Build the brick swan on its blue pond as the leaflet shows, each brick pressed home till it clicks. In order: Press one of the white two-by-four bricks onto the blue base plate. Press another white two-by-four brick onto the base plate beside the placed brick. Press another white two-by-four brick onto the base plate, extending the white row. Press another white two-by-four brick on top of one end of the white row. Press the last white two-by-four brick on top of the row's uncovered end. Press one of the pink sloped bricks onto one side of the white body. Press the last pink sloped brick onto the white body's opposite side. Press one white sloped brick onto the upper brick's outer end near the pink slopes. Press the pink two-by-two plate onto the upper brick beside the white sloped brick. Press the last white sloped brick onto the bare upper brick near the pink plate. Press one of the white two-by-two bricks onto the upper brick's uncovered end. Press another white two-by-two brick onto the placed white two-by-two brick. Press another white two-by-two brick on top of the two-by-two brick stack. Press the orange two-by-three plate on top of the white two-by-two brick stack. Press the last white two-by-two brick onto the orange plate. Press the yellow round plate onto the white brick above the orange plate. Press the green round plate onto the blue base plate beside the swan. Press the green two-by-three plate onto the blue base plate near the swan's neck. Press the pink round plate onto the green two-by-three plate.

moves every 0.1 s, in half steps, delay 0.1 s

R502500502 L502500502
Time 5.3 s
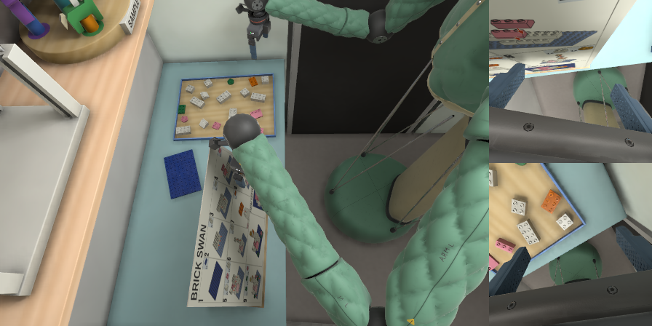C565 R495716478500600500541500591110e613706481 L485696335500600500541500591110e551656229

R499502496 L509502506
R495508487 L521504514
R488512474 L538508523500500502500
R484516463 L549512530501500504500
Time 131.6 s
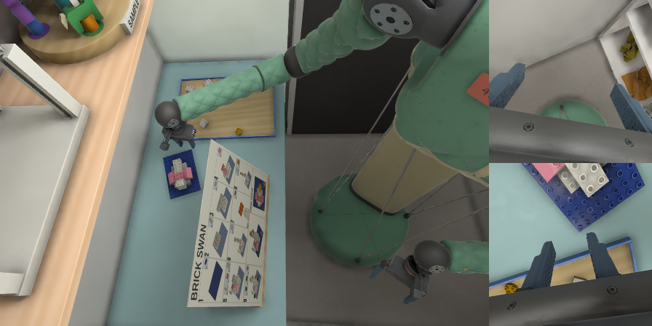C565 R420742385500600499402500522041e531697438 L593768250468586461422500563110e734696267

R530506598502542499500e561510508
R532508597502542499500e559508507
R530510593500542500500
R524512578501534502500
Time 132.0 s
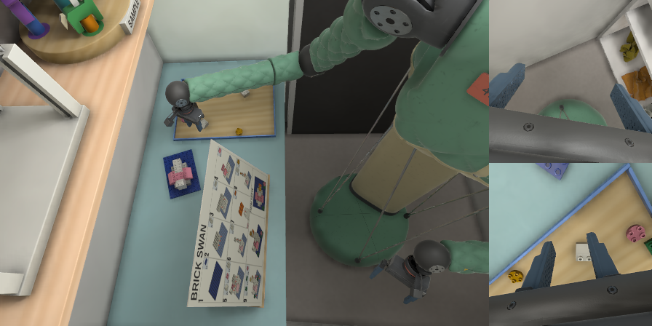C565 R426743405500600500414500551041e545700440 L593768250468586461422500563110e734696267

R521516565503528501500
R514518542502518499500
R509520522500510500500
R504512509500504500500
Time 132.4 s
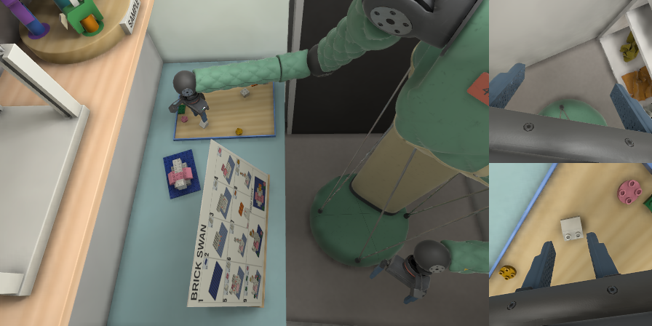C565 R429746417500600500424500565041e552701440 L593768250468586461422500563110e734696267

R501506504
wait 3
R502500499
R501500497
hold
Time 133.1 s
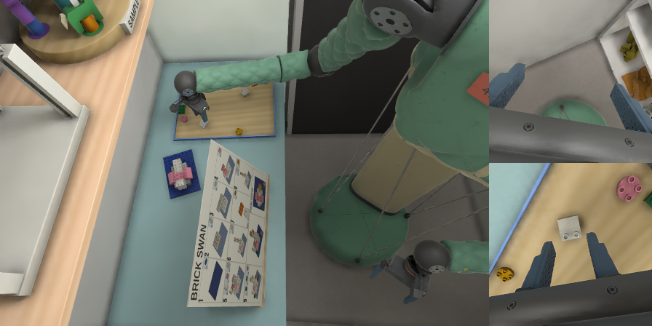C565 R430747418500600500425500566041e553701440 L593768250468586461422500563110e734696267

hold
hold
R502514499
R502528499
R502544499
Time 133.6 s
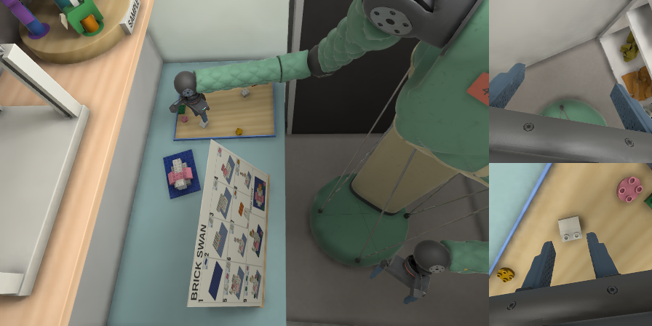C565 R429748417500600500425500566041e553701439 L593768250468586461422500563110e734696267

R503548501
R503542501
R501530502e503508486
R500516500e502506488
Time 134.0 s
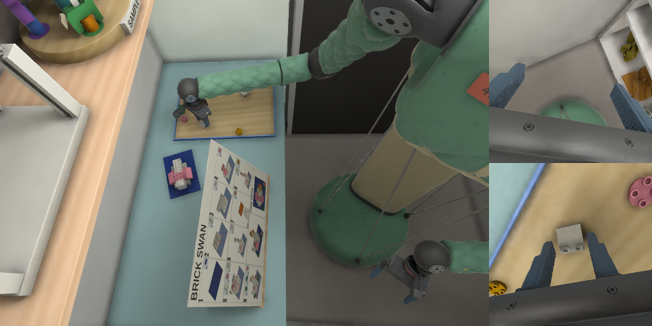C565 R430757418500600500425500566041e553702438 L593768250468586461422500563110e734696267

R502506499
hold
R502502499500502500460
R502500499
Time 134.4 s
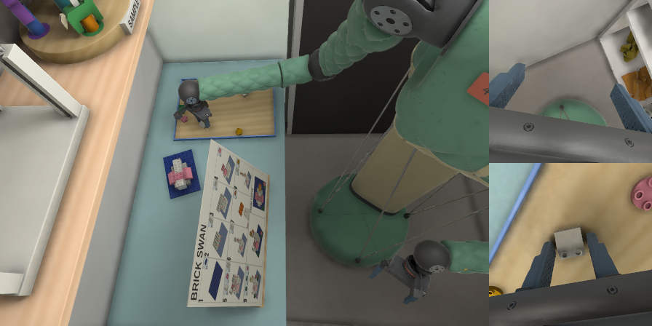C565 R429759418500600500425500566041e553703437 L593768250468586461422500563110e734696267

R502500499500500500500
hold
hold
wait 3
R502484499
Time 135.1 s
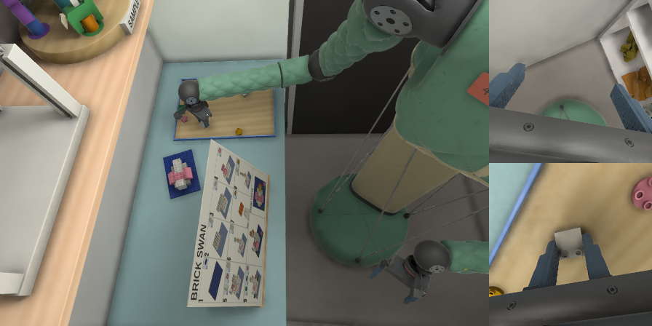C565 R430759418500600500425500567030e553703436 L593768250468586461422500563110e734696267

R500470494500498500500
R490462474500486500500
R479466448500472500500
R473468425500462500500
